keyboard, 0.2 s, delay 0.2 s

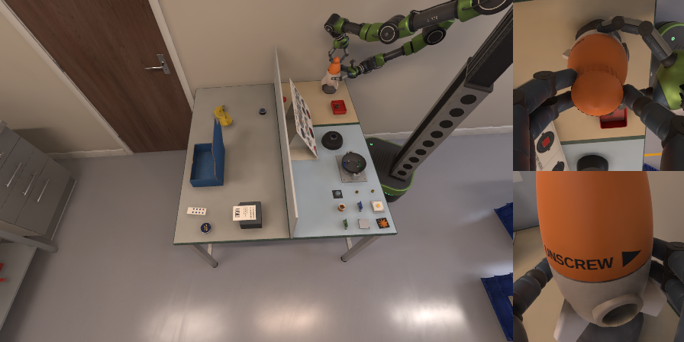R 472 1070 1410, -93 26 25, 26 1 97, 79, tips 0 -47 146, 12 49 146, -12 50 146. L 466 968 1413, 0 100 0, 99 0 -17, 37, tips 0 27 145, 12 -27 146, -12 -26 146. Base. Camera 2003, -5 85 52, 100 5 0

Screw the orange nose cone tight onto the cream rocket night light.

R> x15 L> q22 z5 thumb 0 4 0 index 0 -4 0 middle 0 -4 0
